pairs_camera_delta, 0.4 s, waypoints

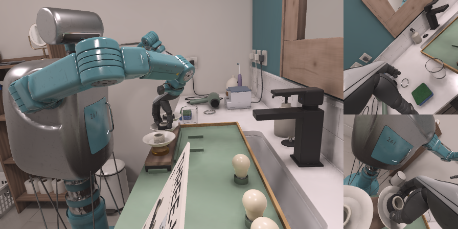R -28 32 828, 9 96 27, -60 -17 78, 42, tips 14 17 124, 24 74 125, 7 75 125. L 10 -194 1170, 9 96 28, -99 6 14, 96, tips 15 12 123, 21 -106 124, 4 -106 125. Base. Camera 368, -9 -96 -28

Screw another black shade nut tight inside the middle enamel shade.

R: position x=-1 y=-1 z=-1 rotation rx=+4.5 ry=+44.7 rz=+12.6 grip=-15 thumb thumb_x=+3 thumb_y=+29 thumb_z=-7 index index_x=-2 index_y=-14 index_z=-3 middle middle_x=-1 middle_y=-16 middle_z=-5 | L: position x=+0 y=+0 z=+0 rotation rx=+0.1 ry=+0.0 rz=+0.0
